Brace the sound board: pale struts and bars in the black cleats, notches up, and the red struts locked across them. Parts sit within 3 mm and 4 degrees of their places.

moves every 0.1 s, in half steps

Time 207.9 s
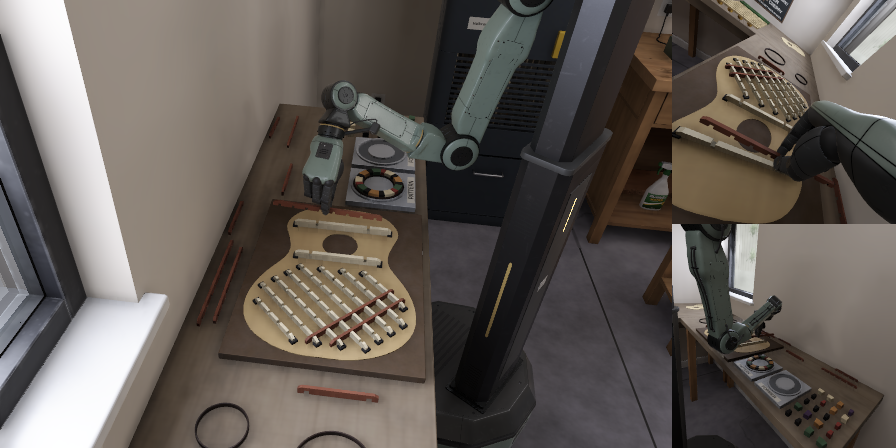C538 R506693509500600497473497404000t520546648i522567650m508554575r486551568e589671552

R506500412497464500500
R507500410497462500500
R507500407497462500500
R506500405497464500500
R505500401497464500500
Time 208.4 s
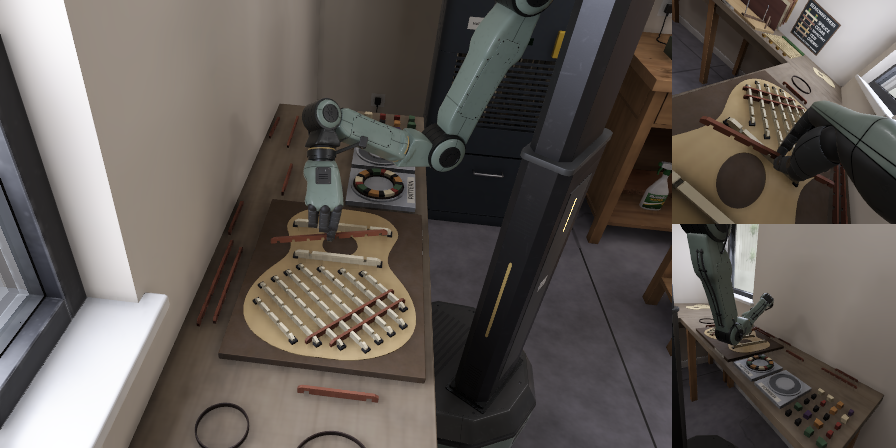C538 R508693484501600496508496400000t520546648i522567650m508554575r486551568e577668544

R507500397497464500500
R508500396497464500500
R507500394497464500500
R507504394497468500500
R507508397497470500500
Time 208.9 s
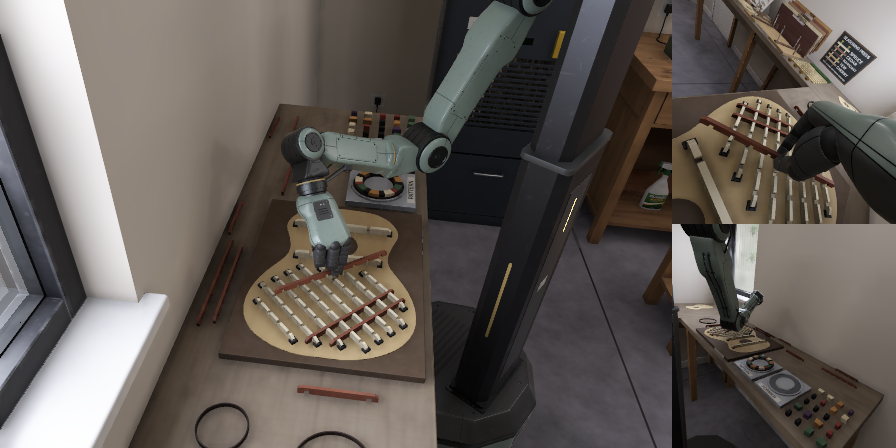C538 R510694455504600496540495409000t520546648i522567650m508554575r486551568e564659529

R507516410497476500500
R504524429497482500500
R504530459497490500500
R501528484497496502500
R499518498
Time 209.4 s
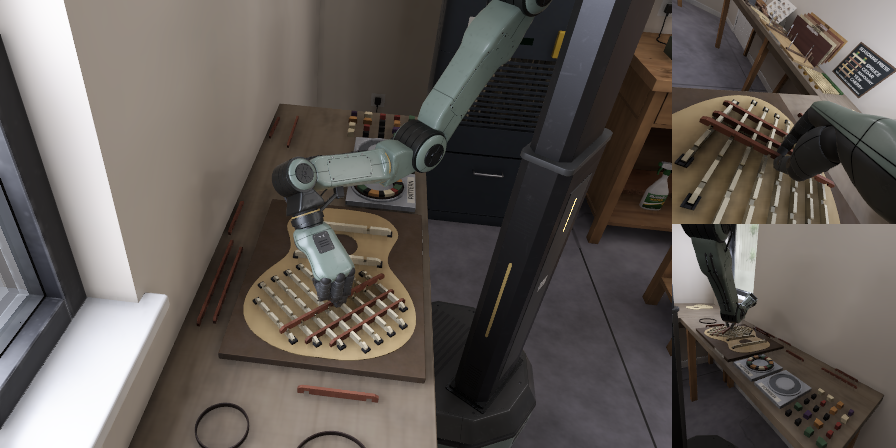C538 R511701442504600496551494414000t520546648i522567650m508554575r486551568e558652518

hold
R500500500
hold
hold
R500500500500498500500
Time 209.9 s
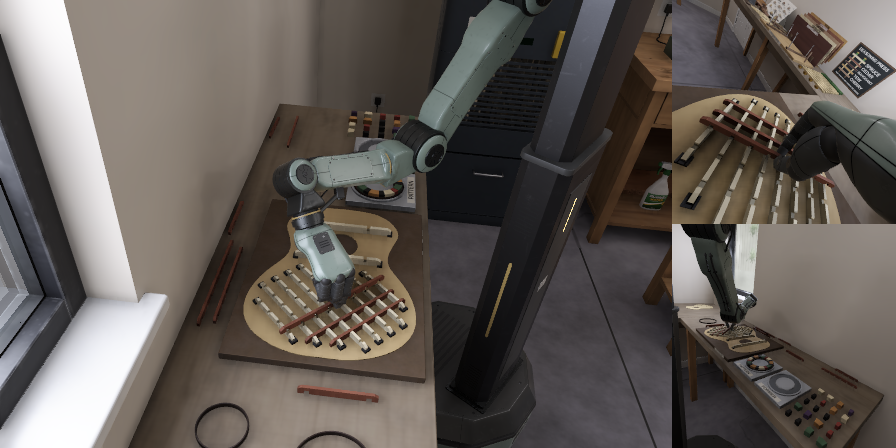C538 R511701442504600495551494414000t520546648i522567650m508554575r486551568e558653519

hold
R500504500500498500500
R500510500
R500510497
R502508496
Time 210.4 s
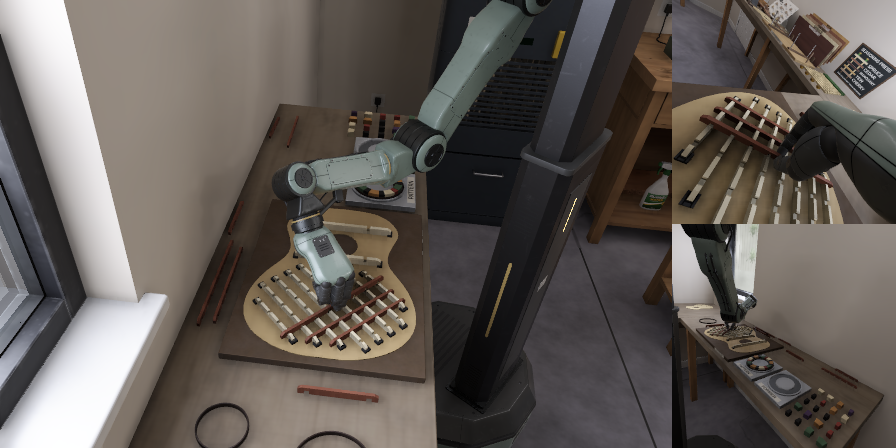C538 R511703441504600495552494415000t520546648i522567650m508554575r486551568e558652518

R503506498
R502506499
R500508500
R498508501
hold
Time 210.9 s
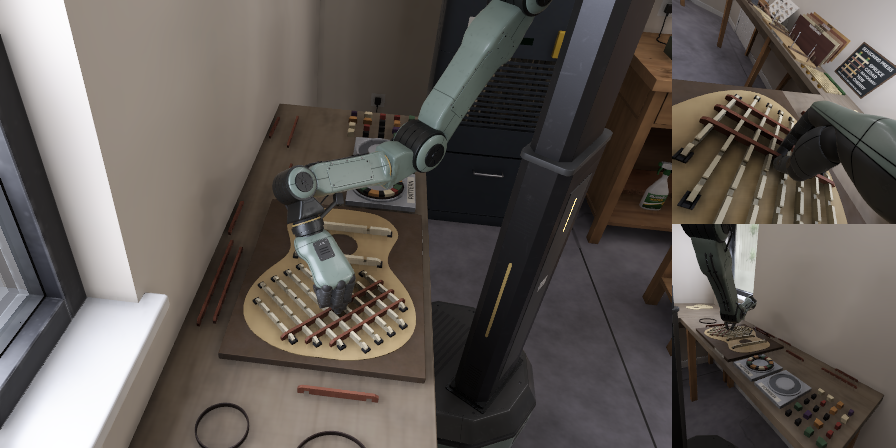C538 R512705441504600495552494415000t520546648i522567650m508554575r486551568e558652518

R500502500
hold
hold
Rt500504499i500496499
Rt501500500i500499500
Rt500499500i500501500
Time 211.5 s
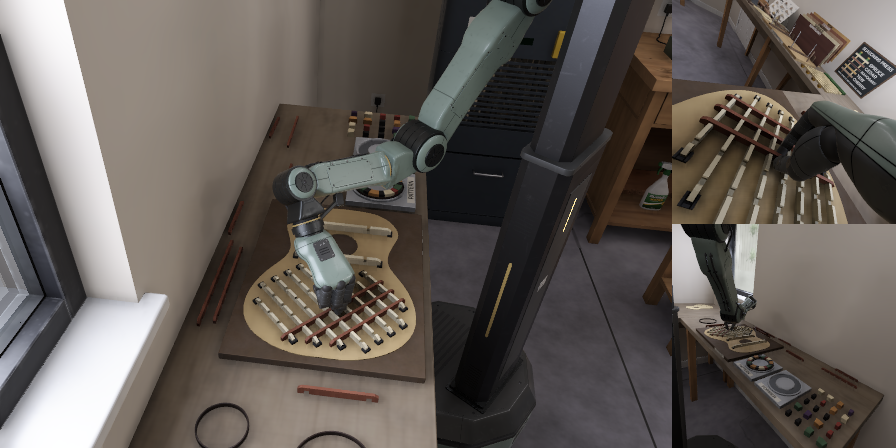C538 R512705441504600495552494415000t520546649i522568651m508554575r486551568e558652518

Rt500499500
Rt500499500i500501500
Rt500498500i500501500
Rt500496500i499504500
Rt500495500
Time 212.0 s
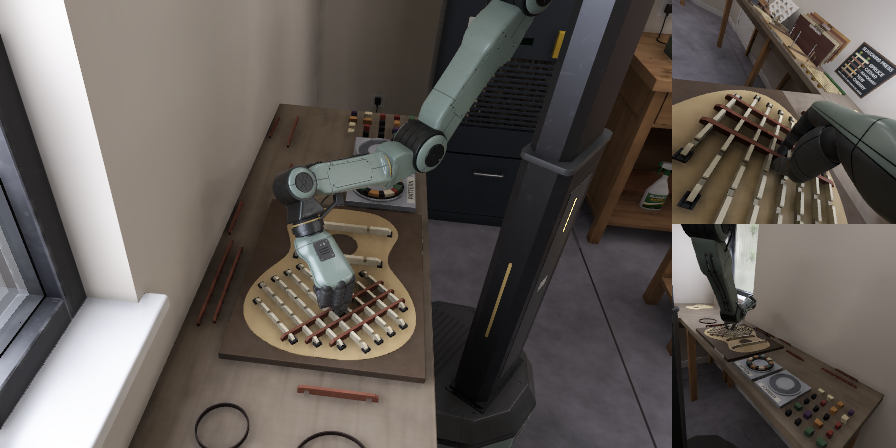C538 R512705441504600495552494415000t520543648i521570650m508554575r486551568e558652518

Rt500495500i500502500
hold
R500498500
R500492500
R500482500t500500501m500500502r500499503
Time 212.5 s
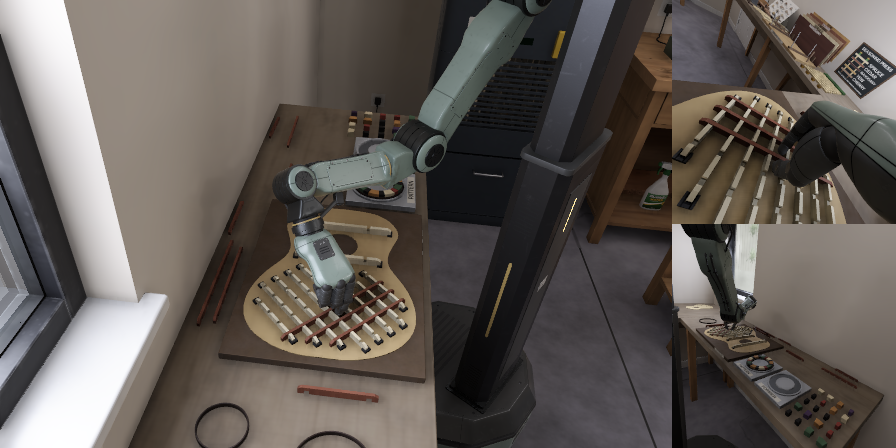C538 R512703441504600495552494415005t520539648i522571650m508554575r486551568e558652518

R500474500t500501500m500496505r500499506
R498468514500504500500m500499507r500499506
R494460535500508500500m500498506r500499507
R490462560502514499500m500501507r500499506
R485474587502522499500i500501500m500500506r500499505
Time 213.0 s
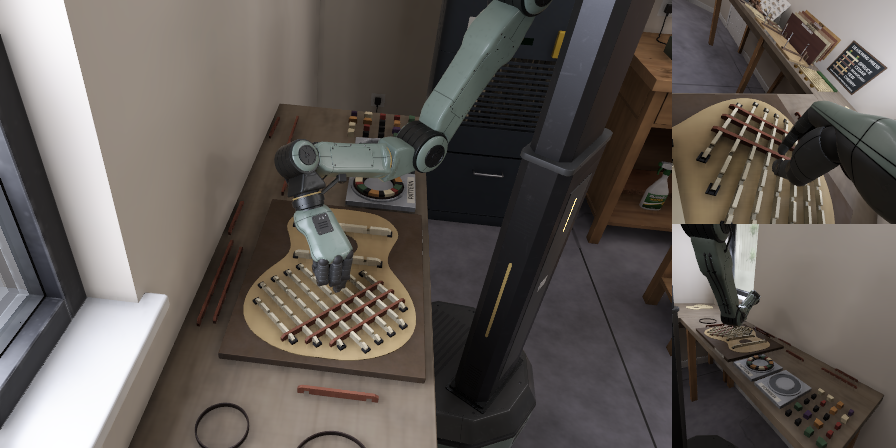C538 R510694451503600495545494411002t520540648i522572650m508552585r486549578e560655523

R484486601500526500500m500501505
R482494605502528499500r500499501
R482500605502530499500m500500502
R482502605503530500500
R483502606503532500500
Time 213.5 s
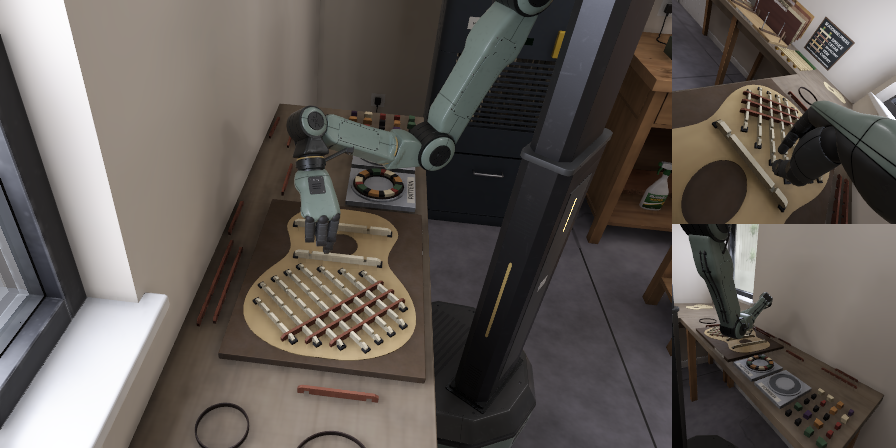C538 R505693480501600495518494402003t520540648i522572650m508552590r486548580e569664539

R482500605502534499500
R482502605502536499500
R480502603503536500500
R481502600504536499500
R482502599504538499500
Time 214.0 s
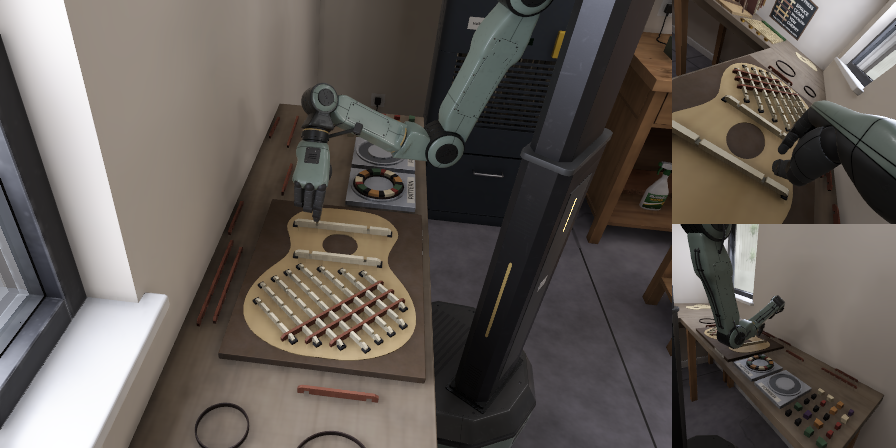C538 R500693508500600495483495401003t520540648i522572650m508552590r486548580e579668550

R483500596503538500500
R483500596503536500500
R483502596503536500500
R482502595503536500500
R482502592504538499500
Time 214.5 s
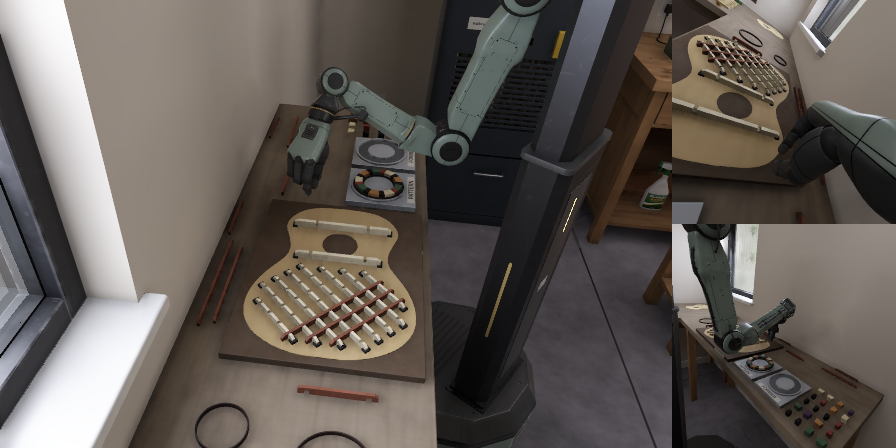C538 R496693535498600496450496413003t520540648i522572650m508552590r486548580e585670556

R483502593503538498500
R483500593502536499500
R482500592503536500500
R483502593503536500500
R482500595503536500500
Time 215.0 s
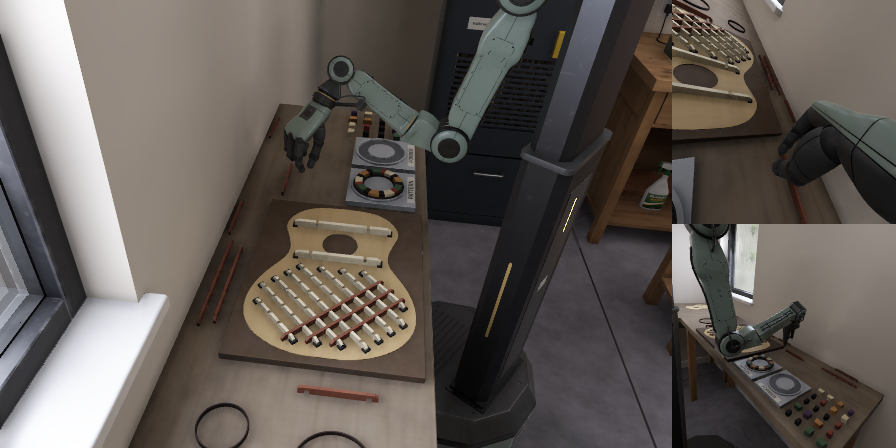C538 R492693561498600497423497436003t520540648i522572650m508552590r486548580e587670560

R482500595504538499500
R482500595503538498500
R481502597502536499500
R481502600503536500500
R480500603503538500500
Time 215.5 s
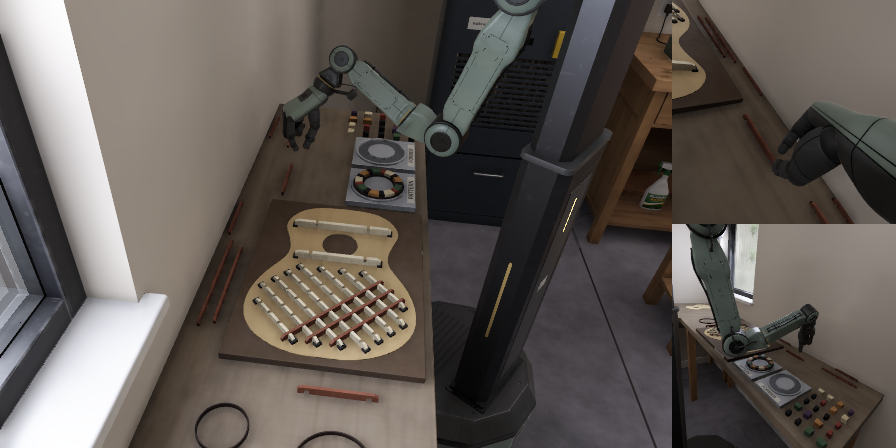C538 R487693588499600499406499466003t520540648i522572650m508552590r486548580e585669566

R480500603502538499500
R480500606502536499500
R480500606503534500500
R480502606503532500500
R479504604502532499500
